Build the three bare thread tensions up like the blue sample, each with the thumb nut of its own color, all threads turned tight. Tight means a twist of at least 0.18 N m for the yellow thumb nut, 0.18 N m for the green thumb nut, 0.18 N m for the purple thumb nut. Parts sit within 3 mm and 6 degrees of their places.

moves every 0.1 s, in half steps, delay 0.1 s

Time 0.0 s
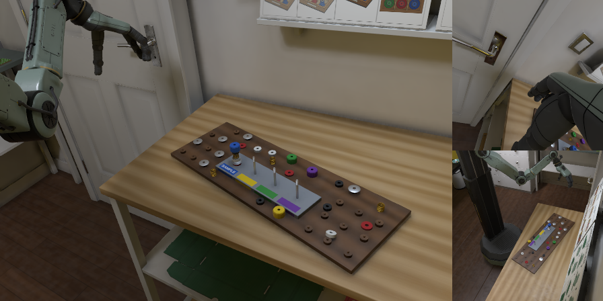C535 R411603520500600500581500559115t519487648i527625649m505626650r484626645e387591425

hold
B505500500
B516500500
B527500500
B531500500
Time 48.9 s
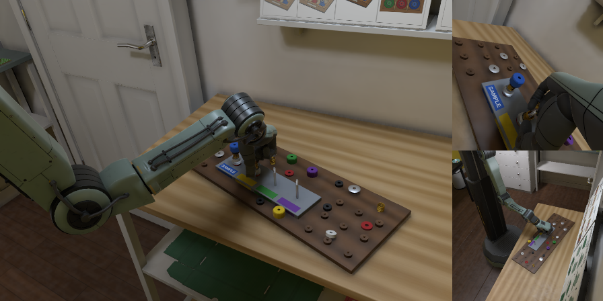C535 R500658452500600500529500596012t522534629i523578630m508552588r487548578e421611380

Rm500500501
Rt500499500i500501500
R500492500
R500482500
R502466499t500499500
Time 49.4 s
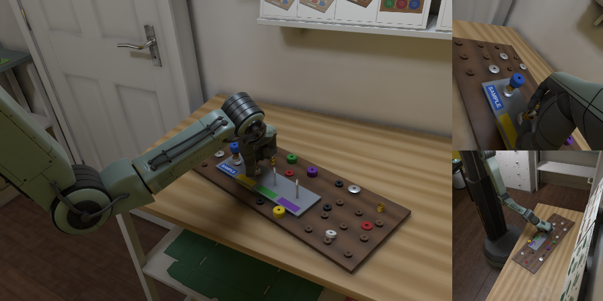C535 R500656452500600500529500596013t522534629i523579630m508552590r487549580e421611380

R506458498
R522464493501502502500
R542478487501506502500
R568490479500508500500
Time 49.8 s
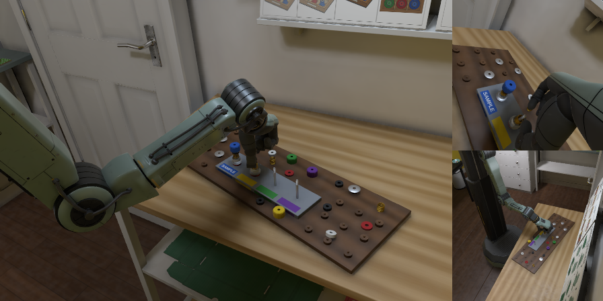C535 R502649451500600500529500596013t522533629i523579630m508552590r487549580e424610381

R588498473500510500500
R600498470500512500500
R602500469499512498500
R602510469499512498500
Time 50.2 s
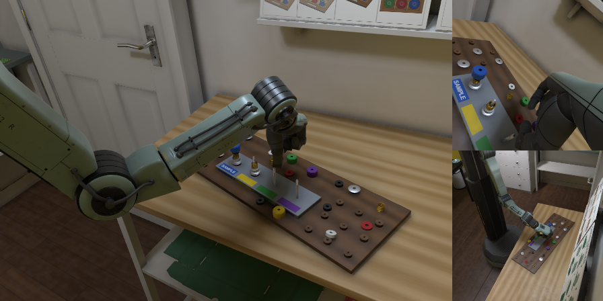C535 R520648446499600501536500593013t522533629i523579630m508552590r487549580e436605383

R600524470499512498500
R588536473501512497500
R572546479501510497500
R552542485501506497500
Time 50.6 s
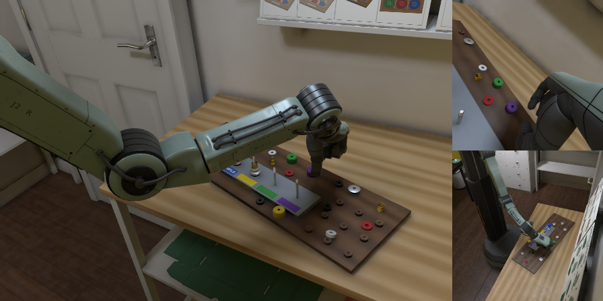C535 R543654439499600500545500589013t522533629i523579630m508552590r487549580e454595384

R537530490499504498500
R518518495499504498500
R506506498
hold
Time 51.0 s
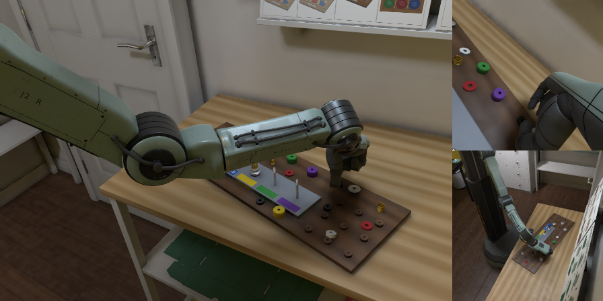C535 R550660437499600500548500588013t522533629i523579630m508552590r487549580e459591384

hold
R498510501
R498520501
R498526501
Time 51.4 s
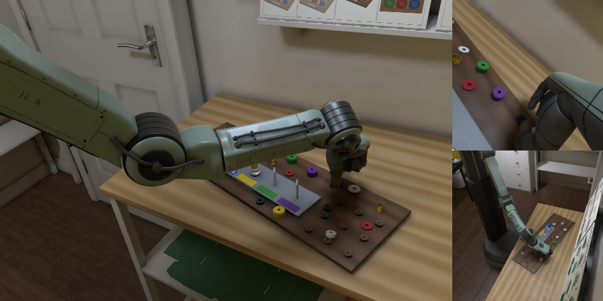C535 R550661437500600500548500588013t522533629i523579630m508552590r487549580e458591384

R500524500
R500520500
R500514500
R500508500
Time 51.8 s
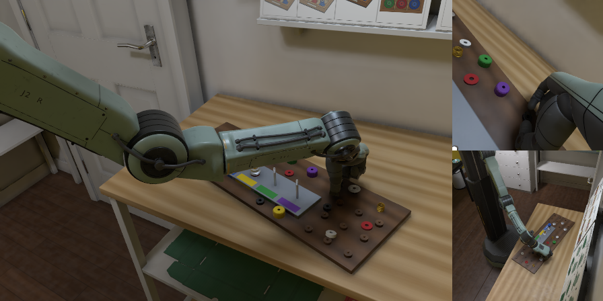C535 R550666437500600500548500588013t522533629i523579630m508552590r487549580e459590384

hold
Ri499501501
Rt500502500i499500501
Rt500505500i500496501
hold
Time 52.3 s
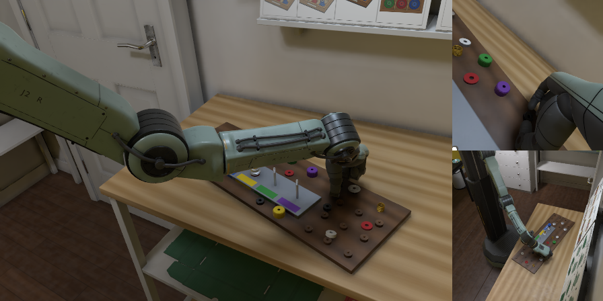C535 R550666437500600500548500588011t522535628i523578630m508552590r487549580e460590384

Ri500496501
Rt500502500i500496501
Ri500496500
Rt500502500i501495500
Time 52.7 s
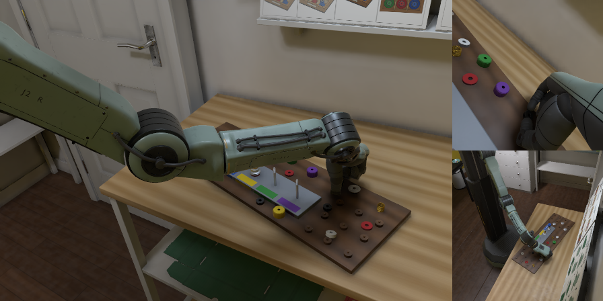C535 R550666437500600501548499588006t522538629i524575630m508552590r487549580e460590385

Rt500502500i500500501
Rt500499500i500499500m500500499
Rt500501499i500497499m500500496r500500496
hold
Rt501503499m500500496
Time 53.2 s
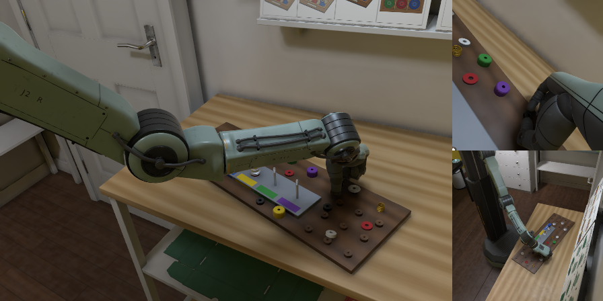C535 R550666437500600500548499588005t522539628i524573630m508552587r487549577e460590384

Ri500497500m500500496r500500497
Rm500500496r500500497
Rt500502499m500500496r500500497
Rm500500496r500501497
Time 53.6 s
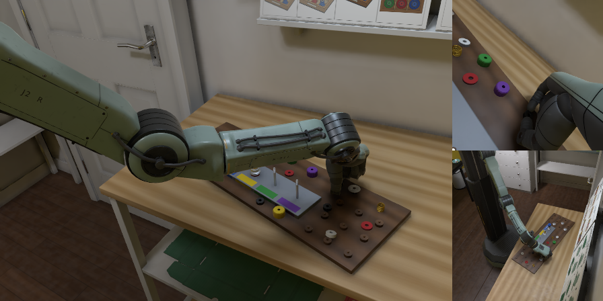C535 R550666437500600500548499588004t523539628i524573630m508552581r487549573e460590384

R498504497i501496499r500501497
R498500497
R496496498m500501499r500501498
R497490499
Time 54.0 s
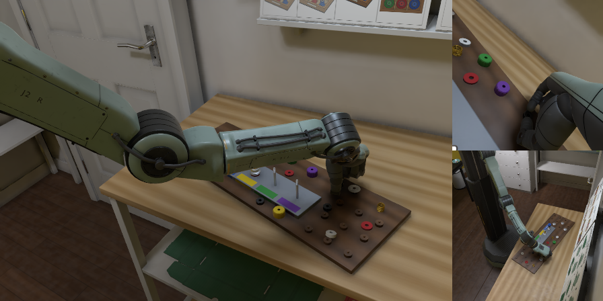C535 R550666437500600500548500588004t522539628i524572630m508552579r487550570e459590384

R498480501
R494468502
R478458507
R460450512
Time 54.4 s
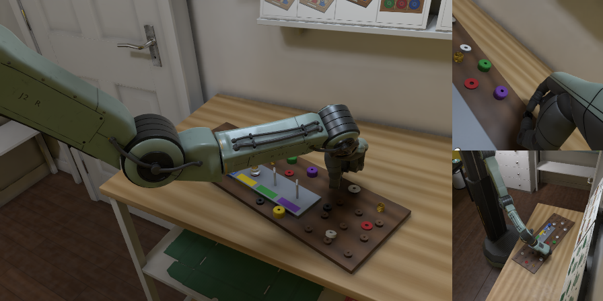C535 R548659437500600500548500588005t522539628i524572630m508553578r487551569e456593384

R442450517500500500500
R431452522
R420456524
R408462527
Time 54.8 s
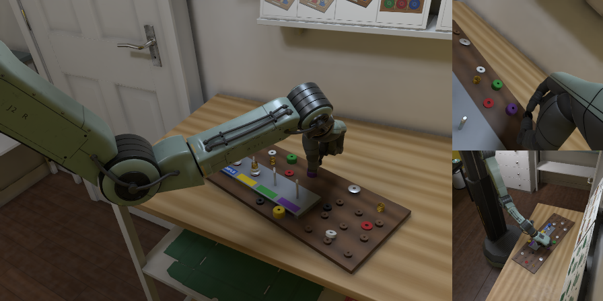C535 R533648442501600500548499588005t522539628i524572630m508553578r487551569e442602383

R398470531
R394478532
R400488530
R412496527
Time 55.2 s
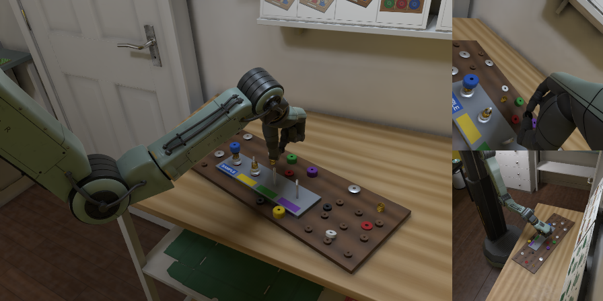C535 R514643447501600500548499588005t522539628i524572630m508553578r487551569e430608382

R431502522
R454502514
R474504508
R491506504
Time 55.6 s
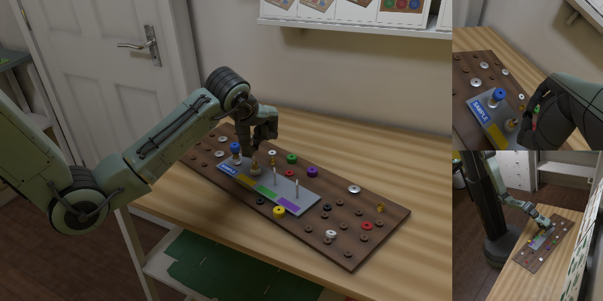C535 R500644451501600500548500588005t522539628i524572630m508553578r487551569e419611380

R498506501
R500504500
hold
hold
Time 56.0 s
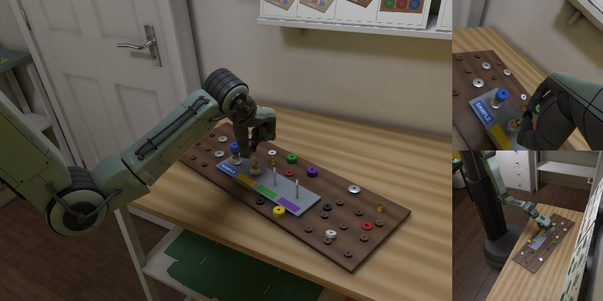C535 R500644452500600500548500588005t522539628i524572630m508553578r487551569e419612380

hold
R502508499
R503516498
R502520499
R500518500
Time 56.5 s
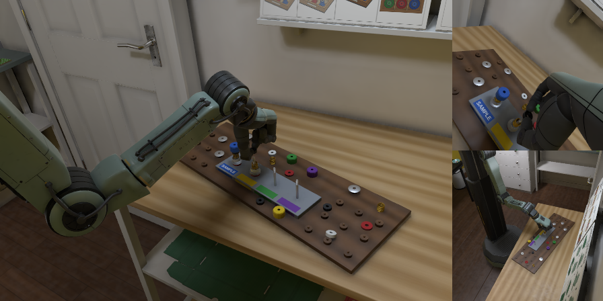C535 R500646451500600500548500588005t522539628i524572630m508553578r487551569e418612380

R500516500
R500512500
R500514500
R500516500
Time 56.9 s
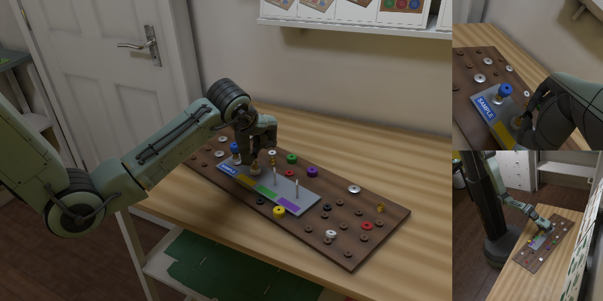C535 R500650451500600500548500588005t522539628i524572630m508553578r487551569e418612379

R500516500
R500516500i500498499
R500510500t500501500i500499500
Rt500499500i500501500
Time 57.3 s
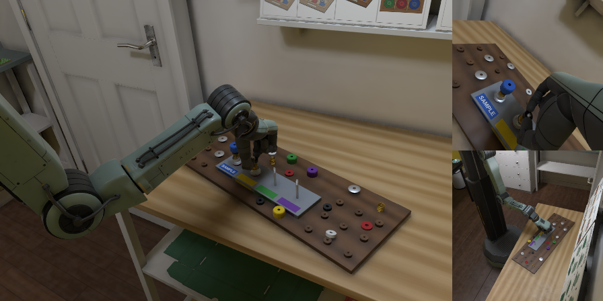C535 R500653451500600500548500588005t522539628i524572630m508553578r487551569e417612379

R500500500
Rt500499500i500501500
Rt500499500i500501500
Rt500496501i500503500
Rt500495501i499505500m500499503r500499503
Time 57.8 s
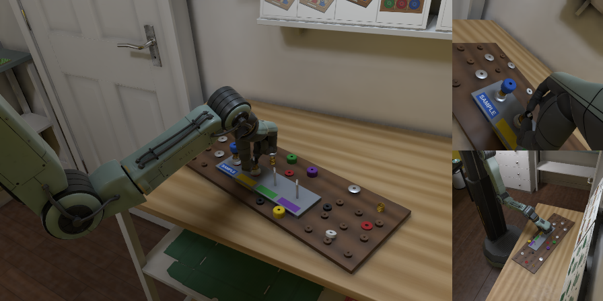C535 R500654451500600500548500588007t522537628i524574630m508553578r487551569e417612379

Rt500497500i499505500m500499507r500499506
Rm500500507r500498507
Rm500500507r500499506
Rm500500505r500499504
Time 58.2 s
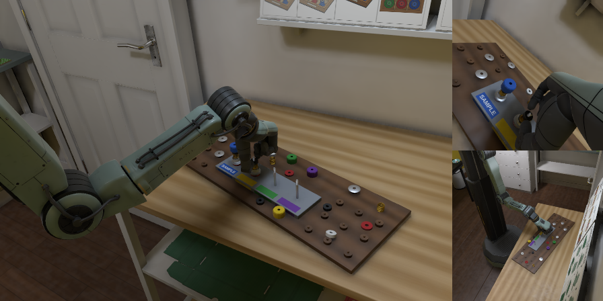C535 R500654451500600500548500588014t522533629i523579630m508552584r487549575e417612379

Rr500500503
hold
hold
R507490493500508500500t500499500i500501500
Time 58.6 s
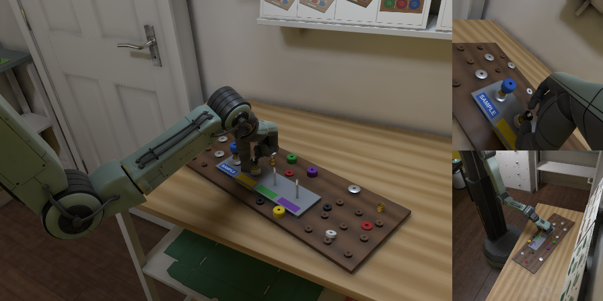C535 R500654451500600500548500588014t522533629i523580630m508552589r487548579e417612379

R518480483500518500500
R534472468500534500500t500499500
R550472452500548500500
R562482442500560500500
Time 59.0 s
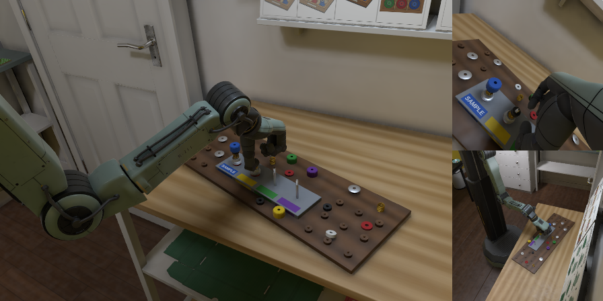C535 R506649446500600500564500577015t522532629i523581630m508552589r487548579e417612379

R569494438500568500500
R571498436500570500500
R571500434499570498500
R571500434497570499500
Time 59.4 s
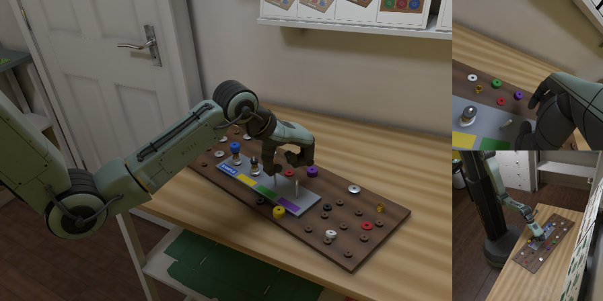C535 R521648433499600501593500537015t522532629i523581630m508552589r487548579e419612378

R573500433497572499500
R573500433497572499500
R571502434499572498500
R571510434499570498500
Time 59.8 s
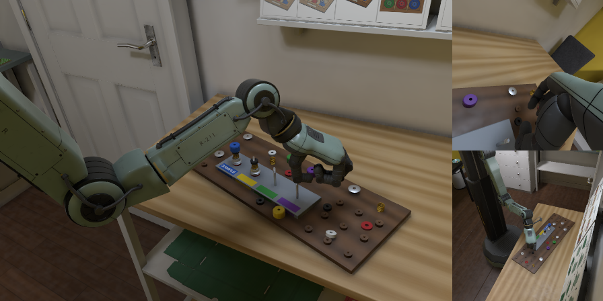C535 R536648418499600501599501484015t522532629i523581630m508552589r487548579e428608382

R571522436497568499500
R561536443497560499500
R550544452497550499500
R538544463497540499500
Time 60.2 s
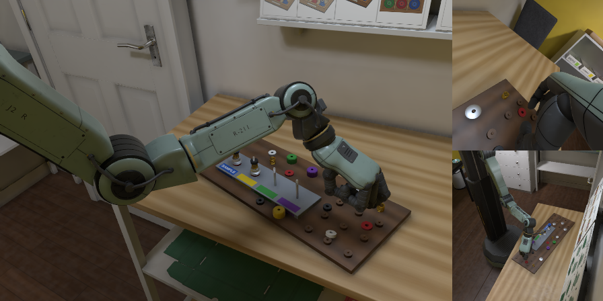C535 R550654405500600501580501440015t522532629i523581630m508552589r487548579e442601386

R527532475499528498500
R514522486499516498500
hold
hold
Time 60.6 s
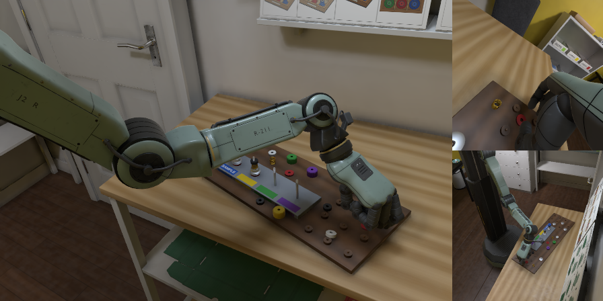C535 R556660400500600500568500426015t522532629i523581630m508552589r487548579e452595388

R500498500
R500500500
R500504500
R500512500498502501500
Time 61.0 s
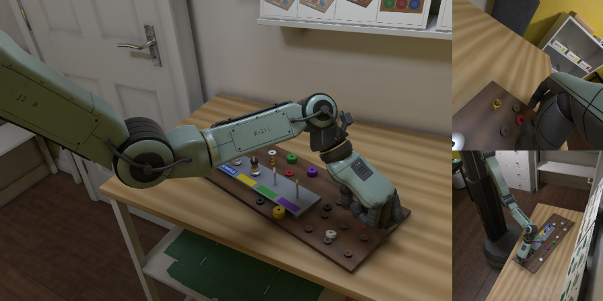C535 R556660400500600500568500426015t522532629i523581630m508552589r487548579e452595388

R501520502
R501522502
R498520501
R499514498
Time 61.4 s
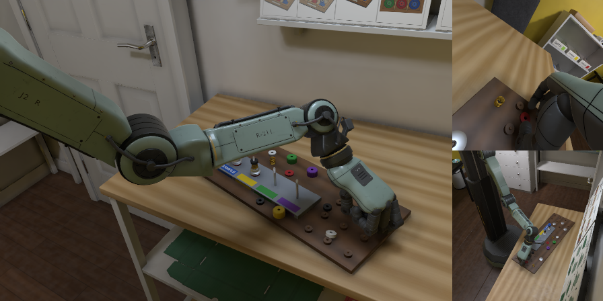C535 R556665400500600499567500426015t522532629i523581630m508552589r487548579e453594389

R500508500
R500504500
hold
hold
Rt500503500i500497500
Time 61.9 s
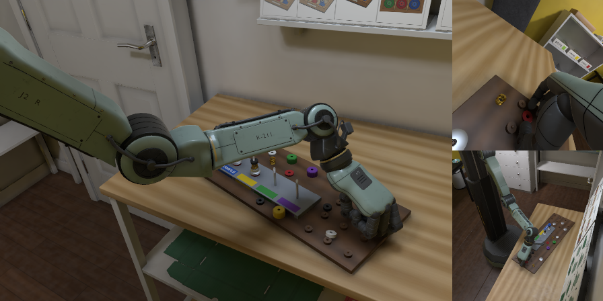C535 R556666400500600500567500426015t522532629i523581630m508552589r487548579e453593389

Rt500505500i500495500
hold
Ri501495500
Ri501495500
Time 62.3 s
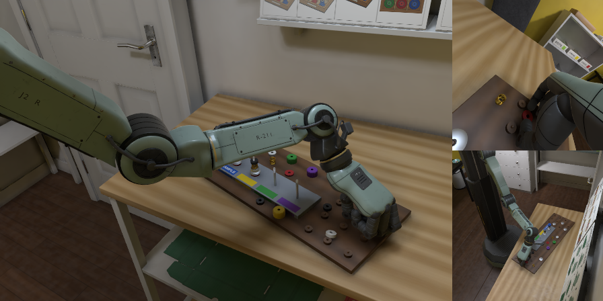C535 R556666400500600500567500426009t522536629i523576630m508552589r487548579e453594389

Rt500501500i500495500
Rt500498500i499500500
Rt500501499i500499499m500500499r500500499
Rt501502498i501498498m500500496r500500496
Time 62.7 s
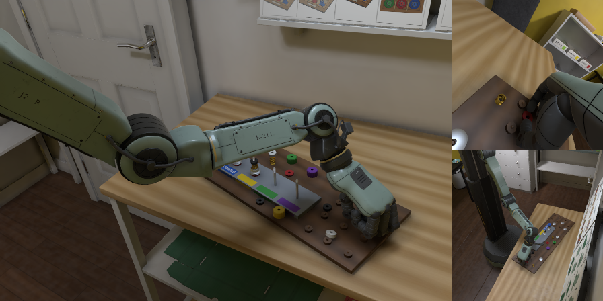C535 R556666400500600500567500426008t522536629i524573630m508552589r487548579e453594389

Rt501503499i501496499
R500498500m500500496r500500496
R500494500m500500496r500500497
R500490500t500503499m500500496r500500497
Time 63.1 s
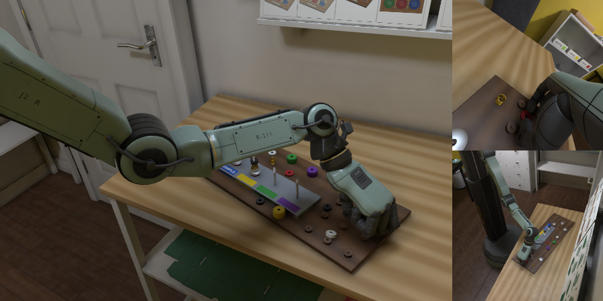C535 R555665400500600500567500426006t523537628i524572630m508553583r487549574e453594389

R500484500t500504499i500496499m500500496r500501497
R500484500
R500492500m500501497r500501498
hold
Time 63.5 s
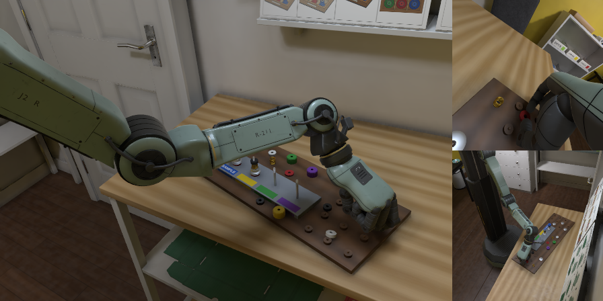C535 R556663400500600500567500426006t522537629i524572631m508553580r487549571e453594389

Rr500501498
Rt500503499i501498499m500500501r500501500
R495496503500496500500m500499503r500500502
R488488508500490500500
R478478517500484500500m500500502r500499502
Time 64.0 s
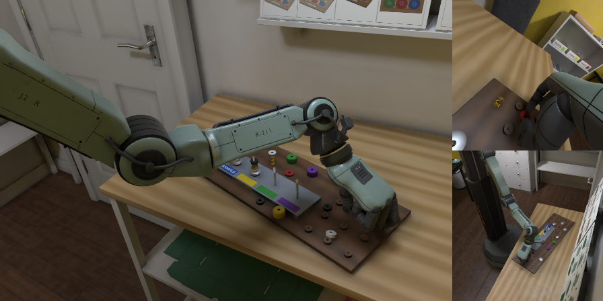C535 R555662400500600500568500427006t522537629i524572631m508553579r487550571e452594389

R466466528500474500500
R453458534501466502500
R445450541501458502500
R442446546500454500500t500504498i500497498m500500501
